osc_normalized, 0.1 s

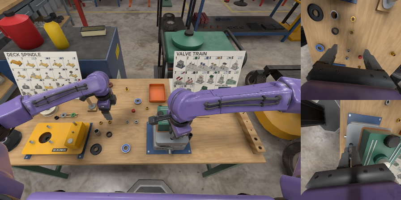R 335 -91 206, 0 0 -100, 95 32 0, 10. L 487 212 131, 0 0 -100, 100 2 0, 80. Base. Camera 124 1 714, 60 1 -80, 1 -100 0

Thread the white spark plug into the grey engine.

[0.004, -0.001, -0.010, 0.000, 0.000, 0.000, 1.00, 0.000, 0.000, 0.000, 0.000, 0.000, 0.000, -0.71, 0.000, 0.000, 0.000]
